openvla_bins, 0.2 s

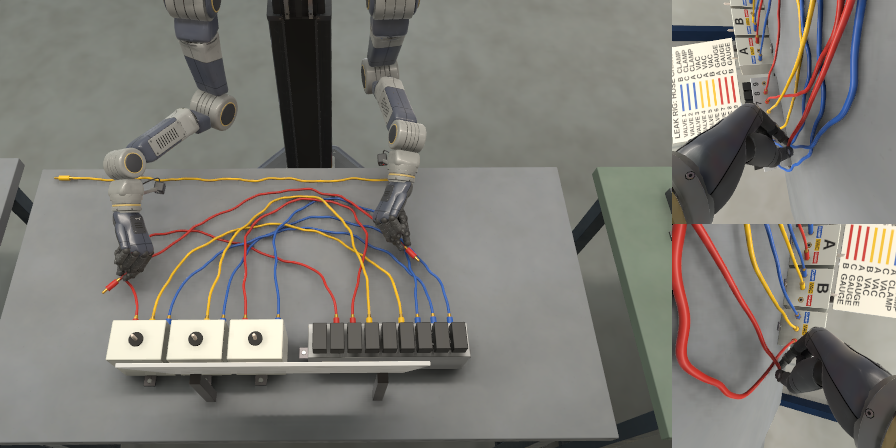R -463 107 1247, -50 82 28, 74 58 -35, 0, tips 14 40 124, 16 57 125, 7 45 63, -10 43 56, -22 42 50. L 150 42 1287, 44 86 26, 80 -51 32, 0, tips 14 -38 125, 16 -56 127, 6 -44 68, -10 -42 60, -22 -41 55. Base. Camera 1202, 0 -47 -88

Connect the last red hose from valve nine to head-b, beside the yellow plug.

141 137 119 126 114 104 0 128 129 128 128 127 128 128 128 128 128 128 128 128 128 128 108 144 115 127 142 152 0 128 128 128 128 128 128 128 128 128 128 128 128 129 129 129 128 128 128
